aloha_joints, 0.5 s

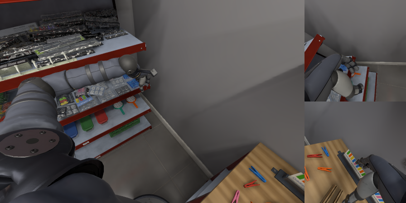R joints -32 46 49 131 62 -80 5, 349 -451 209, 0 1 -100, 100 0 0, 96, tips 15 -12 123, 21 106 124, 4 106 125, -13 107 122, -28 104 102. L joints 53 67 -55 111 49 -71 53, 551 347 211, 0 0 -100, -98 -19 0, 36, tips 15 -21 124, 24 -72 125, 6 -73 125, -10 -40 66, -21 -39 60. Torso joints 809. Base. Head 31 47. Camera 118 40 670, 58 34 -74, 51 -86 0
[0.929, 1.168, -0.961, 1.931, 0.847, -1.245, 0.929, 0.38, 0.015, -0.021, 0.124, 0.024, -0.072, 0.125, 0.006, -0.073, 0.125, -0.010, -0.040, 0.066, -0.021, -0.039, 0.060, -0.567, 0.810, 0.847, 2.283, 1.083, -1.403, 0.089, 1.00, 0.015, -0.012, 0.123, 0.021, 0.106, 0.124, 0.004, 0.106, 0.125, -0.013, 0.107, 0.122, -0.028, 0.104, 0.102, 0.809, 0.000, 0.000, 0.000, 0.533, 0.828]

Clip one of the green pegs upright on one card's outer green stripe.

[0.927, 1.172, -0.959, 1.934, 0.845, -1.248, 0.935, 0.38, 0.015, -0.021, 0.124, 0.024, -0.072, 0.125, 0.006, -0.073, 0.125, -0.010, -0.041, 0.066, -0.021, -0.040, 0.060, -0.564, 0.814, 0.841, 2.284, 1.079, -1.403, 0.095, 1.00, 0.015, -0.012, 0.123, 0.021, 0.106, 0.124, 0.004, 0.106, 0.125, -0.013, 0.107, 0.122, -0.028, 0.104, 0.102, 0.809, 0.000, 0.000, -0.037, 0.533, 0.828]
